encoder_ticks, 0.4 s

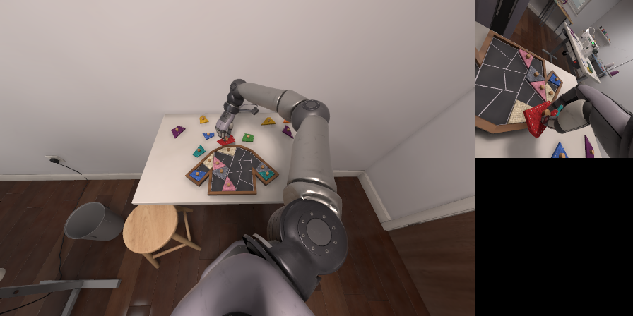R joints 98 61 68 67 -43 -83 -102, 488 -306 88, 0 1 -100, -16 99 1, 3, tips 12 27 105, 13 49 106, 6 37 56, -8 35 50. Torso joints 720. Base. Head -40 55. Camera 106 -48 601, 43 -36 -82, -64 -77 0
3163,2748,2819,2816,1559,1106,891,3,12,27,105,13,49,106,6,37,56,-8,35,50,720,0,0,2048,1592,2679

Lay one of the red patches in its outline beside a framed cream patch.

3147,2734,2808,2834,1457,920,567,0,13,34,103,14,41,104,6,37,56,-8,35,50,720,0,0,2048,1594,2678
